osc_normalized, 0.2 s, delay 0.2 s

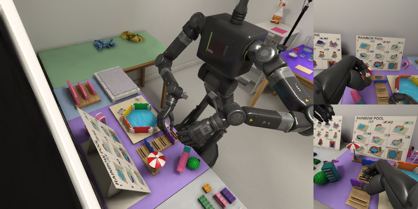R 424 103 82, 7 59 -80, 100 -1 8, 17, tips 15 31 125, 21 62 125, 4 63 125, -13 63 121, -27 65 109. L 488 242 263, 16 -62 -76, -97 -26 0, 18, tips 15 -30 125, 21 -63 125, 4 -63 126, -12 -63 122, -27 -65 109. Base. Camera 884 550 884, -45 -56 -70, -82 56 8

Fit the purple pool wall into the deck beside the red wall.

[-0.006, 0.043, -0.058, 0.000, 0.000, 0.000, 0.64, 0.000, 0.000, 0.000, 0.000, 0.000, 0.000, 0.000, 0.000, 0.000, 0.000, 0.000, 0.000, 0.000, 0.000, 0.000, 0.000, 0.000, 0.000, 0.000, 0.000, 0.000, 0.64, 0.000, 0.000, 0.000, 0.000, 0.000, 0.000, 0.000, 0.000, 0.000, 0.000, 0.000, 0.000, 0.000, 0.000, 0.000, 0.000, 0.000, 0.000]
